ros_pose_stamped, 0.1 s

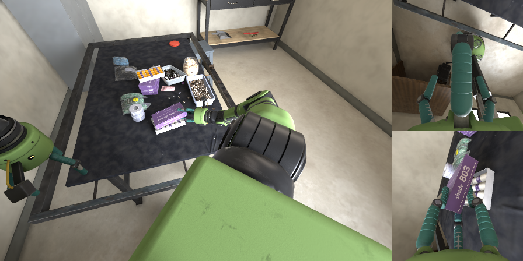R 460 -537 86, 96 16 -23, 3 -87 -49, 38. L 454 -31 335, 0 0 -100, 0 -100 0, 102. Camera 88 -65 709, 31 -53 -79, -86 -51 0
right_pose: {position: {x: 0.4601, y: -0.5372, z: 0.0860}, orientation: {x: -0.771, y: 0.140, z: -0.586, w: 0.208}}
right_gripper: {position: 0.0383}
left_pose: {position: {x: 0.4539, y: -0.0311, z: 0.3346}, orientation: {x: -1.000, y: -0.001, z: 0.000, w: 0.000}}
left_gripper: {position: 0.1020}

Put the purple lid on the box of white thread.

right_pose: {position: {x: 0.4599, y: -0.5379, z: 0.0811}, orientation: {x: -0.769, y: 0.141, z: -0.587, w: 0.209}}
right_gripper: {position: 0.0325}
left_pose: {position: {x: 0.4536, y: -0.0310, z: 0.3347}, orientation: {x: -1.000, y: -0.001, z: 0.001, w: 0.000}}
